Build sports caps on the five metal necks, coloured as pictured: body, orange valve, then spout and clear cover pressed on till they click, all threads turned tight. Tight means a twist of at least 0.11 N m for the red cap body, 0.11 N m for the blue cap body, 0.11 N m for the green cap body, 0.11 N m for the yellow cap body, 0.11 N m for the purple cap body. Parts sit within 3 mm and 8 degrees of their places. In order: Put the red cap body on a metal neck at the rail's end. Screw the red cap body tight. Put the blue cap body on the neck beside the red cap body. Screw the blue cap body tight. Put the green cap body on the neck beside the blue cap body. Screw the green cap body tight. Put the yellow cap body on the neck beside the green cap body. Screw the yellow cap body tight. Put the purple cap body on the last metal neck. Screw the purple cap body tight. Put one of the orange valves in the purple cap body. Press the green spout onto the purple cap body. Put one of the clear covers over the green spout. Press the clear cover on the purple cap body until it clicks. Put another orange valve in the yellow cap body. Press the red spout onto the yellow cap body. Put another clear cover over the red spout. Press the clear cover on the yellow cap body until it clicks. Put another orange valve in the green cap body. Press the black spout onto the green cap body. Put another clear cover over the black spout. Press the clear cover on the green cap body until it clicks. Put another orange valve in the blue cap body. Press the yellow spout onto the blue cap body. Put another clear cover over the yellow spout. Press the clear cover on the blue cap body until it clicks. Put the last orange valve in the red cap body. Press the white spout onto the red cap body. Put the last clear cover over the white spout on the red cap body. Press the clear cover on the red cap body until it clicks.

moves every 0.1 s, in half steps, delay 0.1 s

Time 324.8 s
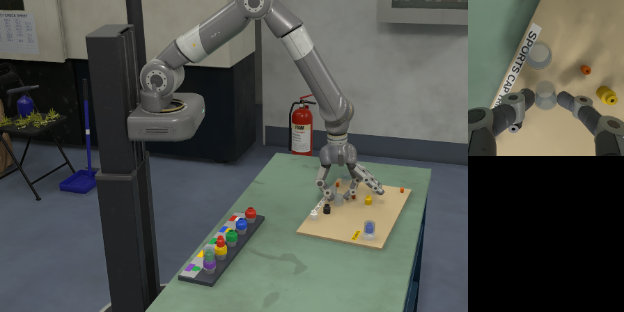C521 R575711699505600500600495501028t500474676i530624657m500524678r470624658e515564723

Rt500507497i500493506m500488495r500494505
Ri500490508r500490508
Rt500508498i500491507m500489497r500491507
Ri500492506r500492506
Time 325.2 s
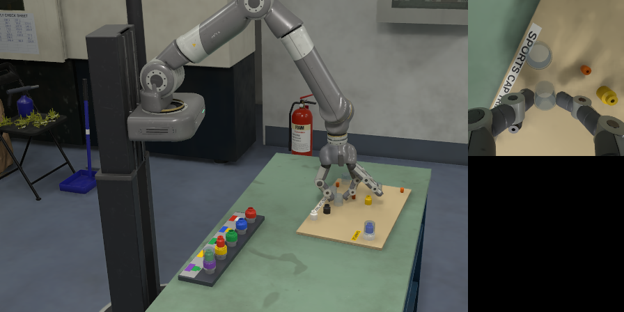C521 R575711699505600500600495501025t500474675i530618663m500522677r470618662e515564723

Ri500492505r500492505
Ri500492505r500492505
Ri500492505r500492505
R500498500i500492505m500489496r500492505
